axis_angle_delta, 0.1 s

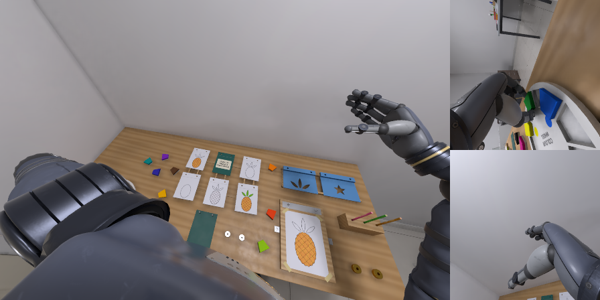R 512 -70 505, -4 100 -4, 99 5 15, 96, tips 15 -12 123, 21 106 124, 4 106 125, -13 107 122, -28 104 102. L -3 618 27, 20 -63 -75, 95 32 -1, 18, tips 16 -23 125, 16 -68 126, 7 -45 63, -10 -43 56, -22 -42 51. Base. Camera 115 39 720, 53 32 -79, 51 -86 0

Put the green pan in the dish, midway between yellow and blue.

right position: 0.0 0.0 0.0
left position: 0.0 0.0 0.0; gripper: 0.4; thumb: 0.0 -0.1 0.0; index: 0.0 0.1 -0.1; middle: 0.0 0.0 0.0; ring: 0.0 0.1 0.0; little: 0.1 0.1 0.0
base: 0.0 0.0 0.0
